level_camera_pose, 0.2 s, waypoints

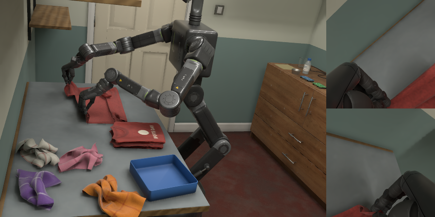R -449 713 1847, 0 100 0, -94 0 34, 0, tips 14 40 123, 22 50 126, 6 51 126, -13 47 122, -27 49 109. L -282 721 1521, -9 100 -2, 97 9 23, 0, tips 12 -47 122, 21 -47 125, 2 -51 127, -13 -47 121, -28 -49 110. Base. Camera 784, 5 40 92, 99 -13 0
R388678712500600500406500534000t500500500i500500500m500500500r500500500l500500500 L429680630491600498597509523000t500500500i500500500m500500500r500500500l500500500 B500500500

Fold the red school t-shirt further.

R392673713501600500402501521000t506535480i497477488m499487493r500501500 L429680630492600498597508523000t508466479i497519490m503515492 B501500500
